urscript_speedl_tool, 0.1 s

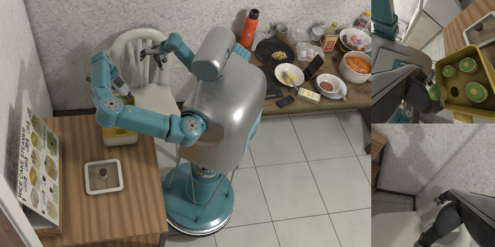R -5 1492 1416, 0 100 0, -88 0 47, 96, tips 15 -12 123, 21 106 124, 4 106 125. L -116 1396 1115, 11 94 31, -77 -12 63, 24, tips 16 -20 124, 15 -74 126, 6 -45 64. Base. Camera 1624, 9 81 57, 99 -12 0

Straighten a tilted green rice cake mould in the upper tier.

speedl(in_tool([0.000, 0.000, 0.000, 0.00, 0.00, 0.00]), a=5) # right
rq_move(0) # right
set_thumb([0.000, 0.000, 0.000]) # right
set_index([0.000, 0.000, 0.000]) # right
set_middle([0.000, 0.000, 0.000]) # right
speedl(in_tool([0.019, -0.014, 0.068, 0.00, 0.00, 0.00]), a=5) # left
rq_move(232) # left
set_thumb([0.000, 0.000, 0.000]) # left
set_index([0.000, 0.000, 0.000]) # left
set_middle([0.000, 0.000, 0.000]) # left
set_base([0.000, 0.000, 0.00])
